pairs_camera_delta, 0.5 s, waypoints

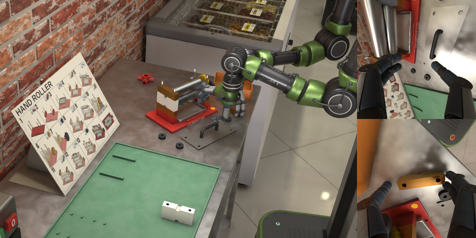R 206 -54 1957, -8 84 54, 41 52 -75, 110, tips 0 -62 145, 12 67 147, -12 63 146. L 105 -35 1730, -48 41 78, 51 85 -13, 62, tips 0 40 145, 12 -39 147, -12 -39 146. Base. Camera 1859, 7 -84 -54

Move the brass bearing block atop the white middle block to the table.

R: position x=-33 y=-119 z=-104 rotation rx=+0.8 ry=-4.4 rz=-3.4 grip=-4 thumb thumb_x=+0 thumb_y=+0 thumb_z=+0 index index_x=+0 index_y=-6 index_z=+0 middle middle_x=+0 middle_y=-1 middle_z=+0 | L: position x=+0 y=+0 z=+0 grip=+1 thumb thumb_x=+0 thumb_y=+0 thumb_z=+0 index index_x=+0 index_y=+0 index_z=+0 middle middle_x=+0 middle_y=+0 middle_z=+0 | base forward=+0 left=+0 turn_left=+0.0
